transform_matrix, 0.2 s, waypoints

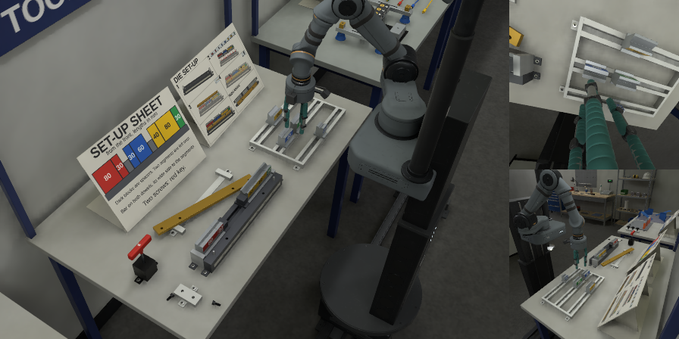R 416 -5 973, 0 1 -100, 87 -50 0, 54. Base. Camera -220 1310 2295, 36 -58 -73, -85 -53 0
matrix: 0.499 0.867 0.004 0.416 0.867 -0.499 0.009 -0.005 0.010 -0.001 -1.000 0.973; gripper: 0.054
base: 0.000 0.000 0.000

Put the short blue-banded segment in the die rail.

matrix: 0.500 0.866 0.003 0.395 0.866 -0.500 0.002 -0.061 0.003 0.001 -1.000 0.970
